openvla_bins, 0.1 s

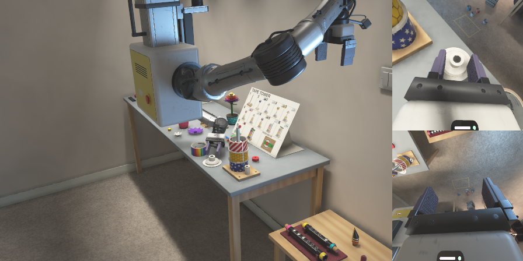R 419 -219 1075, 7 93 37, 42 31 -85, 94. L 85 108 1803, -26 75 -61, -94 -7 33, 46. Base. Camera 834, -7 -93 -37

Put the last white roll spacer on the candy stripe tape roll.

128 128 128 128 128 128 255 127 133 125 128 128 128 125 128 128 128
